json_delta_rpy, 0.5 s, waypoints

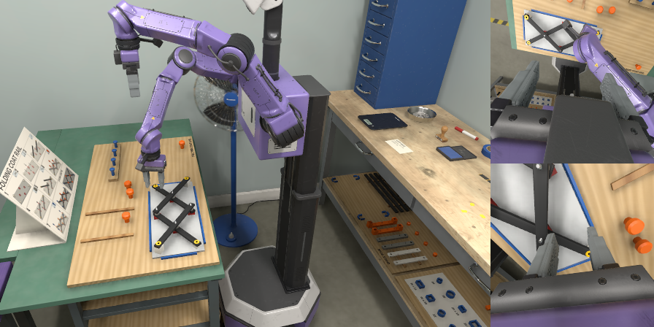R 500 24 112, 1 0 -100, 95 -31 1, 44. L 520 76 529, 0 0 -100, 0 -100 0, 94. Base. Camera 474 1289 1001, -21 -81 -54, -97 24 2

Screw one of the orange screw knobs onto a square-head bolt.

{"right": {"position": {"x": 93.8, "y": -103.0, "z": -8.6}, "rotation": {"roll": 0.2, "pitch": 0.2, "yaw": 48.1}}, "left": {"position": {"x": 1.0, "y": -0.7, "z": -0.5}}}
